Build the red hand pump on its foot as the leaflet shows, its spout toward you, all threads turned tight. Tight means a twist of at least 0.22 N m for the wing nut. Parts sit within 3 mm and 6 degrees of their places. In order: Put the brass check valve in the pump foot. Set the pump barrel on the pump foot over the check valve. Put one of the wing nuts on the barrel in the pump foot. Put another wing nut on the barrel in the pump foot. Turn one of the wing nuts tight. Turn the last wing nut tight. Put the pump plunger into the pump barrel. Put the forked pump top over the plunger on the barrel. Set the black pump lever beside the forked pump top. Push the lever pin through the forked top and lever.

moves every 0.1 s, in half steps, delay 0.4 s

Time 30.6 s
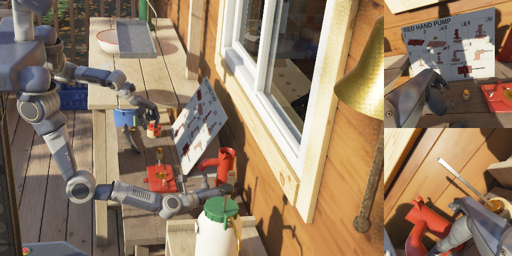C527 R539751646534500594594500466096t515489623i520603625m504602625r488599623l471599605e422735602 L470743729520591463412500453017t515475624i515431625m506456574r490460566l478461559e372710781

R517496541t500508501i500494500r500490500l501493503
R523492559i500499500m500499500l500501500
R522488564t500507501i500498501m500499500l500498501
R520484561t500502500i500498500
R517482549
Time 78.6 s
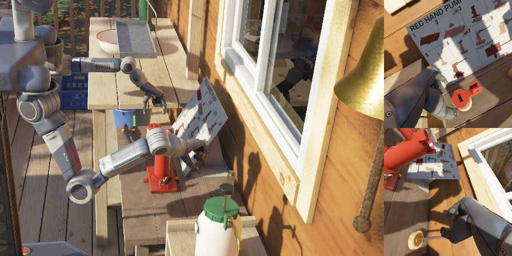C527 R521723625557582503528476593015t515526624i515567626m507543574r490540566l478539560e425733598 L471747772503598479401500483045t515494625i515411625m507457574r490460566l479461559e365703785

R524482478485470484500
R522482479485472484500
R520484483486474485500
R515488486488480489500
R506492491494490494500
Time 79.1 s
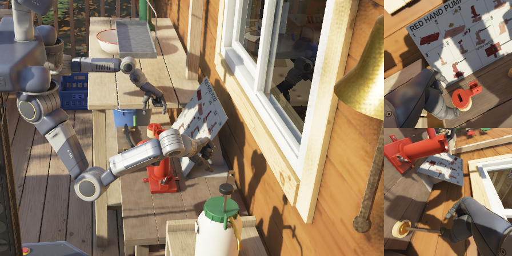C527 R528718619568573508499490599015t515526624i515567626m507543574r490540566l478539560e433726593 L471747772503598480401500483045t515494625i515411625m507457574r490460566l479461559e365703785

hold
hold
hold
Lt500501500i500499501m499500502
Lt500506500i502494501m499498516
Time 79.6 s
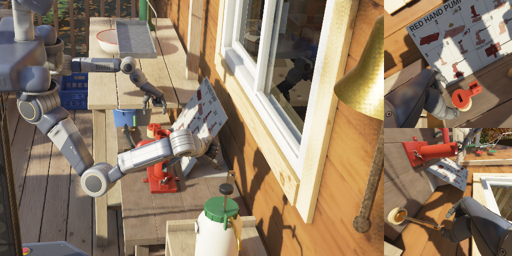C527 R532715616573567514481500598015t515526624i515567626m507543574r490540566l478539560e439719589 L471747772503598480401500483045t515494625i515411625m507457574r490460566l479461559e365703785

Lt500512500i505489501m498485537
Lt500515499i506489500m499454547
Lt500512498i507489498m501441534
Li504494498m502454515
Lm502475501
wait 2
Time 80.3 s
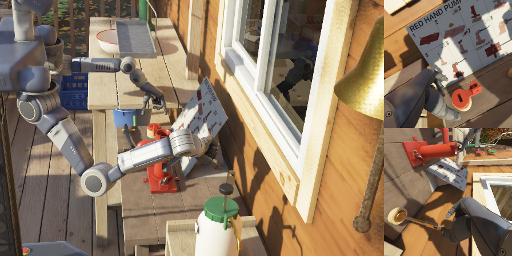C527 R532715616573567514481500598015t515526624i515567626m507543574r490540566l478539560e439719589 L471747772503598480401500483069t515506625i520400626m504443611r490460566l479461559e365703785

hold
R508508502 Lt500492501i500506501m500504500
R519518504499502498500 Lt500490501i500514501m500513500
R530528507499504498500 Li500508501
R537534510502506499500 Lt500494500i500506500m500506500
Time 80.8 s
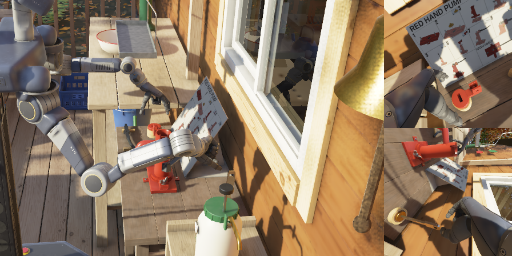C527 R532715616573567514481500598015t515526624i515567626m507543574r490540566l478539560e439719589 L471747772503598480401500483096t515512623i524395624m507394625r490460566l479461559e365703785

R536532508 Lt500498500i500501500
R529526505 Lt500493501i500505500m500502500r500500499
R520520502 Lt500497500i500502500m500503500r499500500
R513514501 Lt500493500i500502500r500500499
R507506500 Lt500501500r500500501
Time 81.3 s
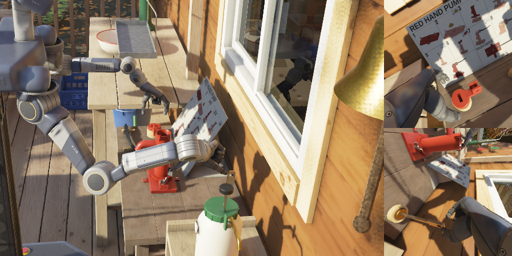C527 R539721618573567512484500599015t515526624i515567626m507543574r490540566l478539560e441718591 L471747772503598480401500483081t515502624i523405625m506406625r490460566l479461559e365703785

Lt500501500
hold
hold
Rt500504500i500495500
R497498499t500505500i500494500
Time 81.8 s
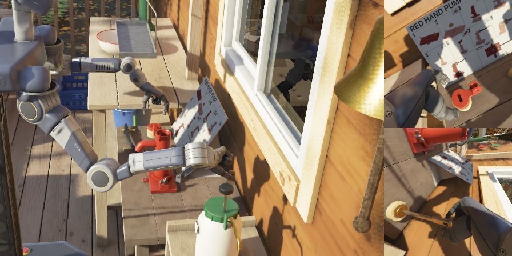C527 R545727619574567512484500599015t515526624i515567626m507543574r490540566l478539560e443716592 L471747772503598480401500483072t515495624i523409625m506408625r490460565l479461559e365703785

Ri501494500
Rt500504500i501493500
Rt500503500i501494500
Rt499503500i500494499
Rt499504500i500493499
Rt500504500
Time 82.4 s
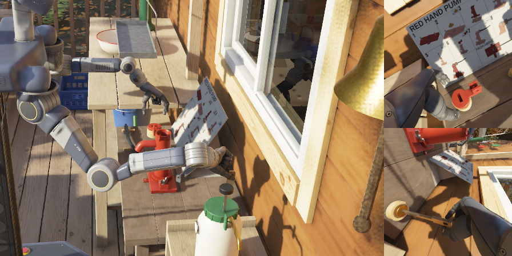C527 R545726619574567512484500599008t515530624i515562626m507543574r490540566l478539560e443716592 L471747772503598480401500483074t515497624i523409625m506408625r490460566l479461559e365703785

Rt500504500i500498500
Rt500504500i500502500
Rt500504500
Rt500505500
Rt500501500i500499500
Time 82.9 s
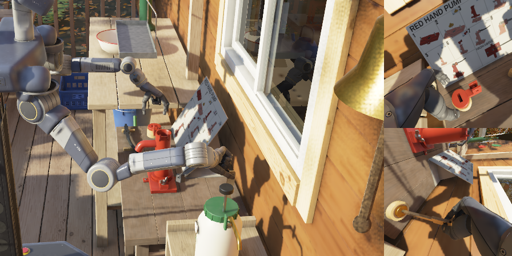C527 R545726619574567512484500599000t515535624i516554626m506543574r490540566l478539560e443716592 L471747772503598480401500483074t515497624i523409625m506408625r490460566l479461559e365703785

Rt501511495i502487495m500500499r500500499l501500499
Rt503518492i504479491m500500497r500500497l501500497
Ri503481492 L497502499
R497494499t501517493m500500497r500500497 L498520494500498500500
R497488499m500500497r500500497l501500498 L498540489
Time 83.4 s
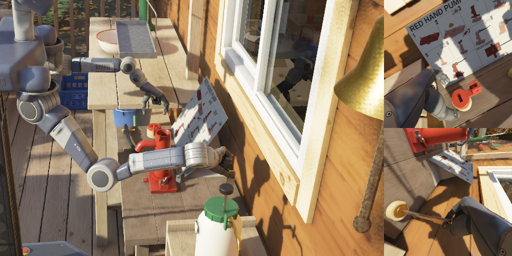C527 R545726619574567512484500599000t515539625i516556626m506544574r490540566l478539560e443716592 L471747772503598480401500483074t515497624i523409625m506408625r490460566l479461559e365703785

R496484500t497522490i499481490m500500497l501500498 L500554486499498498500
R494474502497498499500t497526487i499478487m500500497r500500497l500500498 L500558486e502526485
R488456508499496498500t498529485i500474484m500500497r500500497l500500498 L500548488
R479448516500496500500t501531483i504471482m500500497l500500498 L497532492500500500500
R470438524500494500500t503534480i507468479m500500497r500501497l500501498 L498516497
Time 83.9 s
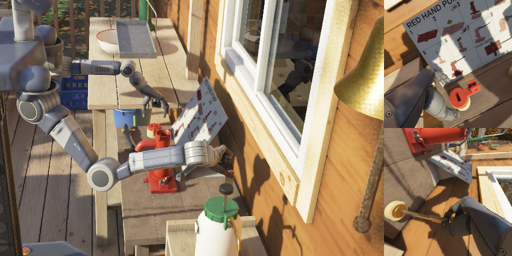C527 R544725619574566512484499599000t521540624i523551625m507544570r490540562l479539556e443716592 L471752771504598480402500482074t515497624i523409625m506408625r490460566l479461559e365706784

R464432532499492498500i507467478m500500497l500501498
R456428540499490498500m500501498 L497498499
R451428546500488500500m500501498r499501499l500501499
R442426551500486500500
R438426556500486500500
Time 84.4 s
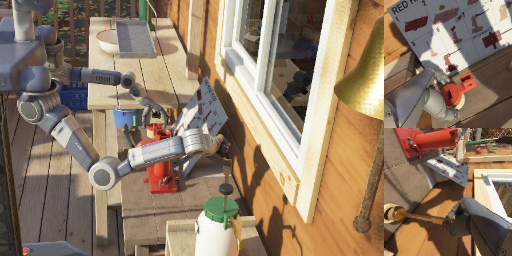C527 R541715622573567514481500598000t517543623i517551624m507544566r491540558l479540553e445714592 L471763769504598479402500482074t515497624i523409625m506408625r490460566l479461559e365711780

R435426558500484500500r500502499l500501499
R435428558501484502500e519476507
R437428557501484502500
R438428559500486500500
R436428560500490500500
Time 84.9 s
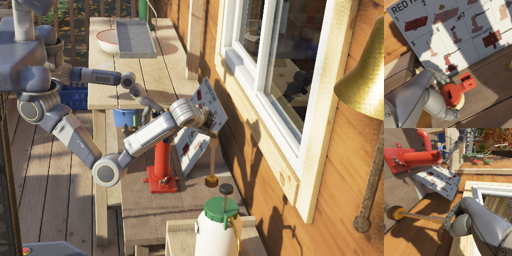C527 R527696636571566522470501595000t517543623i517551624m507545563r490541557l478541551e447711593 L471763769504598479402500482074t515497624i523409625m506408625r490460566l479461559e365711780

R433434562500494500500
R433442562500500500500
R434450561500506500500
R435462558500512500500
R438474556502516499500
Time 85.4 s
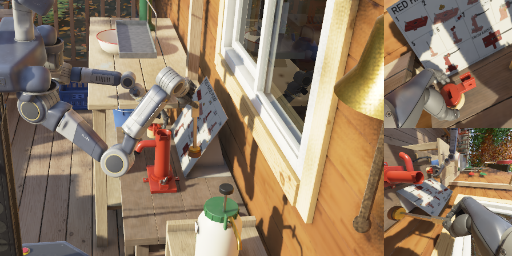C527 R510677652568567531458500591000t517543623i517551624m507545563r490543556l478542551e453704597 L471763769504598479402500482074t515497624i523409625m506408625r490460566l479461559e365711780

R447488550502518499500
R454498543500520500500
R462506534500520500500
R468510525502518499500
R477514517500512500500
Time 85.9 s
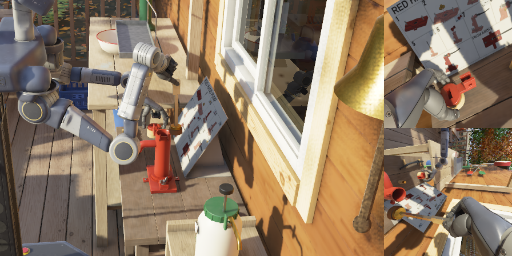C527 R493666669570567526465500594000t517543623i517551624m507545563r490543556l478542551e458698605 L471763769504598479402500482074t515497624i523409625m506408625r490460566l479461559e365711780

R485514510500508500500
R490510504
R494508499500502500500
hold
hold
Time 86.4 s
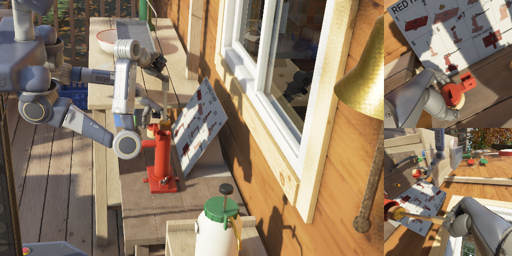C527 R484668678573567514481500598000t517543623i517551624m507545563r490543556l478542551e458698611 L471763769504598479402500482074t515497624i523409625m506408625r490460566l479461559e365711780

hold
hold
hold
hold
hold
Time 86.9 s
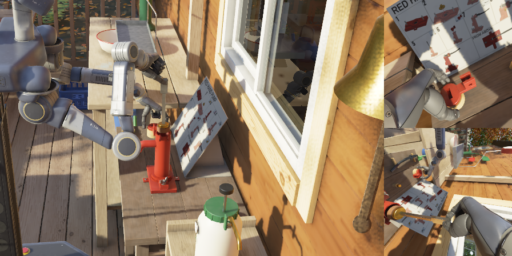C527 R484671679573567512483500599000t517543623i517551624m507545563r490543556l478542551e457700611 L471763769504598479402500482074t515497624i523409625m506408625r490460566l479461559e365711780

R496504498500494500500t502533480i507466477 Lt500495500i500505500m500505500
R496510500500488500500
R497516499 Lt500495500i500505500m500505500
R496520498 Lt500496500i500505500m500505500
R496526498 Lt500496500i500505500m500505500
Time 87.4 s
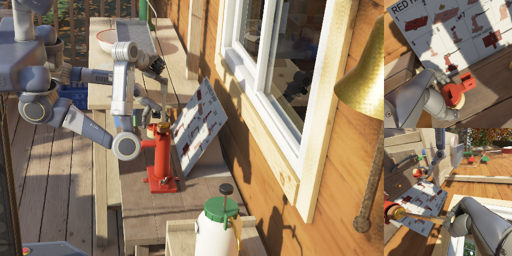C527 R484671679573567513482500598000t517543623i517551624m507545563r490543556l478542551e457700611 L471763769504598479402500482074t515497624i523409625m506408625r490460566l479461559e365711780

R497532495 Lt500496500i500505500m500505500
R501552490 Lt500496500i501500500m500499500
R503568486 Lt500496500m500499500
R503576486 Lt500496500
R503578486500500500500 Lt500494500i499504500m500504500r500500499
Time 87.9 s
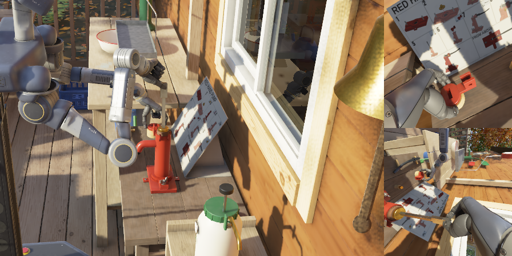C527 R483676679573566517478500597000t516543622i517551624m507545563r490543556l478542551e455705610 L471763769504598479402500482059t515490624i523417625m506416625r490460566l479461559e365711780

R502580489 Lt500493500i499505500m500505500r500500498l500500499
R500580493 Lt500492499i499506500m500506499r500500497l500499498
R500580496 Lt500491499i499507500m500506499
R501578497t502532481 Lt501489498m500507499r500499498l500499498
R499568498 Lt501488498i499508499r500499498
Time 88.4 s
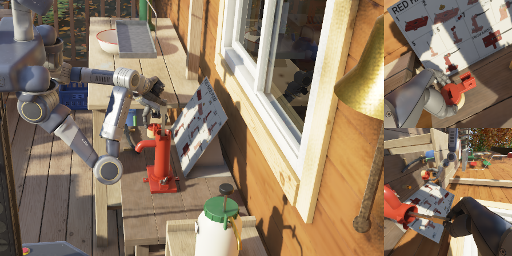C527 R484693677573566518478499597000t516543622i517551624m507545563r490543556l478542551e444720605 L471763769504598479402500482055t516486625i524417625m506416625r490460566l479461559e365711780

R499554498 Lt501487498i500509499m500507499
R500542496 Lt501486498m500508499l501500499
R500534496
Lt501484498i499510499m500509499r500500499
hold
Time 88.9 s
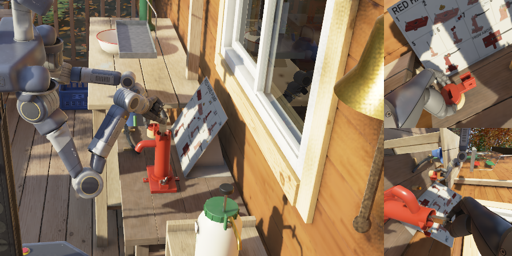C527 R484711677573566517478499597000t516543622i517551624m507545563r490543556l478542551e427733604 L471763769504598479402500482052t515484624i524418625m506417625r490459562l478460556e365711781

Lt501482497i498511499m499510498r500500498l500500499
Lt501481497m499511498
R499514498t501525487i506473484 L498498497t501480496i499512499l500500499
R499508498t500509497i502490496 L499486498t502479496i499513499m500511498
R496502498t500499500i500501500 L499468498t502477495i499515498m500514498
R496498498t500498500i500502500 L499446498t502476495i498516498r500499499l500500499
R493496497t500497500i500503500 L499430498t502475494m500514497e503468519
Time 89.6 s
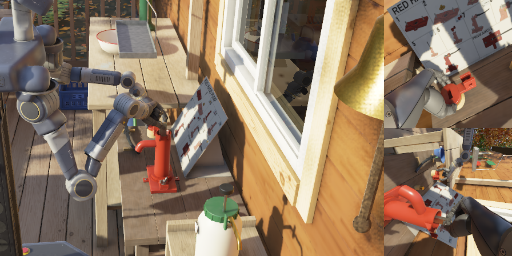C527 R484715676574565518478499598000t516543622i517551624m507545563r490543556l478542551e422736604 L471763769504598479402500482050t515483624i524418625m506418625r490459560l479460555e365711780

R491492496t500497500i500503500 L497432492t503474494i498515498m500514497
R485488495t499486500i498514500m500499505r500498504l500498504 L499436484t503473493i498515497l500499499
R473478491t498483501i498516500m500499504r500499504l500499503e512492492 L504440462t504472492m500514496r499500499
R464468485502500499500i498515500m500499508r500498507l501498506e511492491 L508442442497500499500t504471492i498516497m500515496
R471470469506500494500t499494501i499505501l500500503e483506492 L511438427t505470491
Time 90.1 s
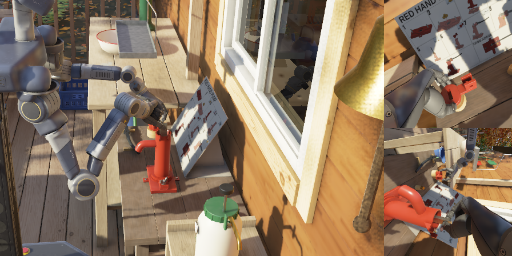C527 R484714676573566517478499598000t516540623i517554625m507545563r490543556l478542551e423735604 L471755769504598479402500482047t514482624i524420626m506420625r490458559l479460554e365707783

R483478454514502489500t500500501m500500506r500500504l500500503e450522492 L510434418t505469491i498517497m500516496
R496492438521502484500t500502500i500497500m500500502r500500502l500500502 L509430414t505468491r500499499
R511500424521502482500m500500502r500500502 L510430415497502499500t505467490i498518497m500517496l501500499
R520500412514504489500m499500502 L513428416t505466489m500517495e566468503
R524500407502506499500r500500502l500500501 L510430415497500499500t505464488i498519496r500500499e571462500
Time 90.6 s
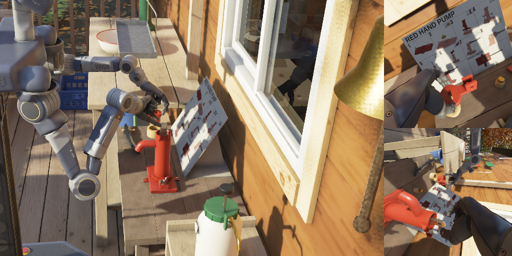C527 R478708673574565518478498597020t515523624i515572625m507543570r490541562l478540556e423735603 L473739758504598478402500481047t513482624i524421625m506420625r490458558l478459553e370702786

R524500414488504510500 L510430415497500499500e577460494
R521496425479502518500 L512432414t505463488i498520496m500519495l500500499e579458490
R516494443479504518500l501499501 L512430414497500499500t505462487i498521496r500499499e583454481
R509496459485504514500r500499500 L510430415t505461486m500520494e583454474
R500498478491502508500 L509430416497500499500e579452468
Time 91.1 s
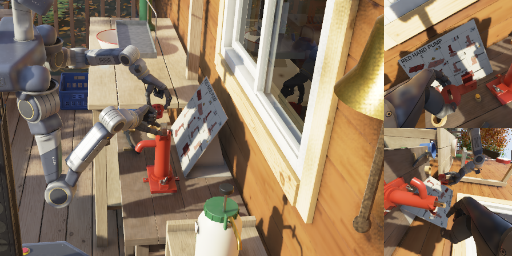C527 R482707653581554523480488597017t515525624i515569625m506543574r490541565l478540558e406741602 L476721735504597477402500482046t514482624i524421626m505420625r490458558l479459552e387694787

R497498492 L509434416e579450460
L510444411497500499500e576456452
L513456404e576458440
L513470404497502499500e568468435
L511482410e557478437
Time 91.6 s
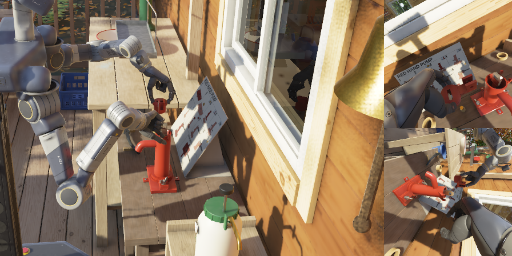C527 R486707639573567513483500599017t515525624i515569625m506543574r490540566l479539559e418734592 L480704711504597475402500482046t514481624i524421626m505420625r490457557l478459551e409681781

L508490424e543486449
L504494443e531490459
L501506468e517504475
L500514488t505461486i497522495r500500499l500499500e504510495
L499508498497500499500e500510500
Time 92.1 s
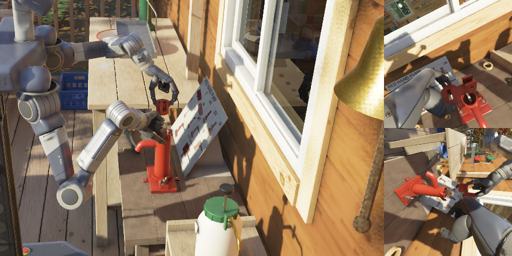C527 R486707639573567512483500599017t515525624i515569625m506543574r490540566l479539560e419734591 L483695686504596474401499483046t514481624i524421626m505420625r490457557l478459551e428671765

Le498502504
L496494500499500498500
hold
hold
hold
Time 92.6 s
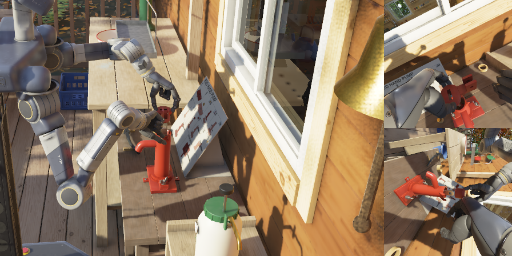C527 R486707639573567512483500599017t515525624i515569625m506543574r490540566l479539560e419734591 L485697677504596473401499483046t514481624i524421626m505420625r490457556l478458551e433671758

R498500504
hold
hold
R497498502
hold
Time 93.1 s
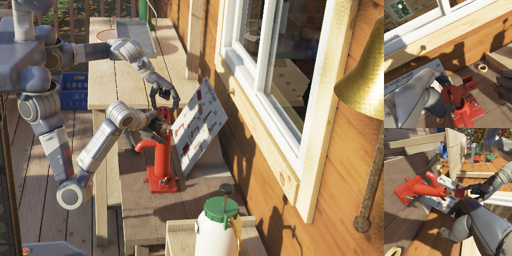C527 R486707639573567512483500599017t515525624i515569625m506543574r490540566l479539560e419734591 L485697677505596473401500483046t514481624i524421626m505420625r490457556l478458551e433671758

hold
L498504501496496500500
L501512502491494501500
L501518502
L498524501
L496532500
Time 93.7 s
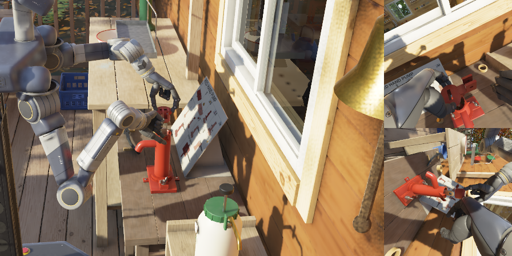C527 R486707639573567512483500599017t515525624i515569625m506543574r490540566l479539560e419734592 L485697677505596473402500483046t514481624i524421626m505420625r490457556l478458551e433671758

L496538500e495520503
L496536500e495516503
L496532500e496520500
L497530502e493520504
L497532502e493520504
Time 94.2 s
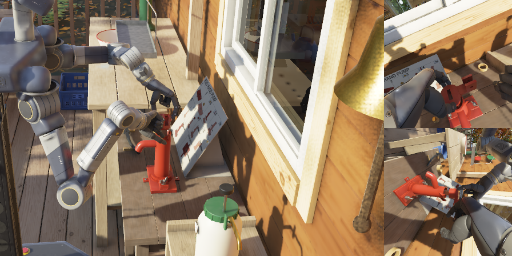C527 R486707639573567512483500599017t515525624i515569625m506543574r490540566l479539560e419734592 L485705677505595470402499480046t514481624i524421626m505420625r490457556l478458551e432677759

L495530503e493518504
L495526503498500501500e493516504
L495512503
hold
hold
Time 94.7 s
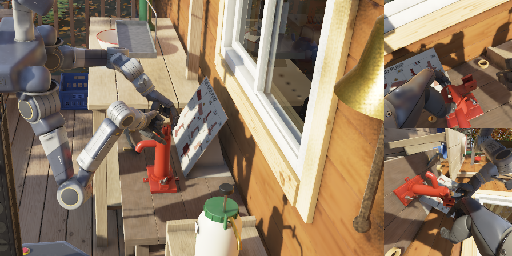C527 R486707639573567512483500599017t515525624i515569625m506543574r490540566l479539560e419734592 L485716677505595470402499480046t514481624i524421626m505420625r490457556l478458551e430682760

hold
Rt500496501i500505501m500500504r500500501
Rt500485502i501516502m499502519r500498511l500499504
Rt500472501i504529501m498523542r498513541l501501526
Rt500469498i505529498m498555546r497539554l497524546
Rt501476497m499554531r496565542l492558540
